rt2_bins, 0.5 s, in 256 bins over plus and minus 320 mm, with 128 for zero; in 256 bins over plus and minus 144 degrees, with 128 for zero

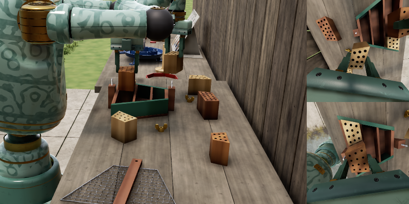R 369 -10 145, 0 0 -100, 96 -28 0, 54. L 547 3 196, 0 -1 -100, -74 67 -1, 42. Base. Camera 65 -1386 518, 27 91 -33, 96 -27 4

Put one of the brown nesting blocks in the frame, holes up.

0 128 128 113 128 128 128 154 128 128 128 128 128 128 181 128 128 128
